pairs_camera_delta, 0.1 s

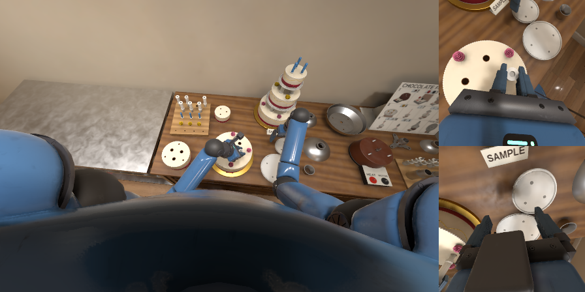R 350 -34 838, 0 43 90, 99 10 -5, 94. L 110 30 749, 58 10 81, 41 83 -39, 23. Base. Camera 854, 0 -43 -90

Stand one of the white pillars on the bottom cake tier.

R: position x=+0 y=+0 z=+0 | L: position x=+0 y=+6 z=+14 rotation rx=+0.0 ry=+0.0 rz=+0.0 grip=-5 | base forward=+0 left=+0 turn_left=+0.0
